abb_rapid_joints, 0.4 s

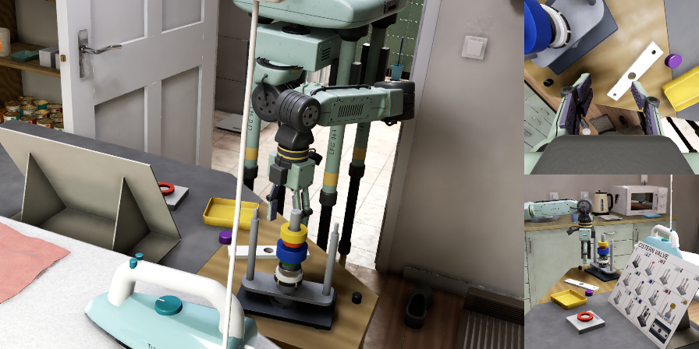R joints -84 104 81 101 -106 -96 -3, 644 256 121, 0 0 -100, -28 -96 0, 65. Torso joints 585. Camera 1670 732 760, -80 -42 -43, -50 86 8
MoveAbsJ [-84.2,104.3,80.5,101.4,-106.1,-96.2,-3.2], vmax, fine, tool0;
g_MoveTo 65.1;
Set_torso [585.1];

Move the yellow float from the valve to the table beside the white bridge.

MoveAbsJ [-80.8,108.8,80.9,90.3,-109.0,-98.7,-14.2], vmax, fine, tool0;
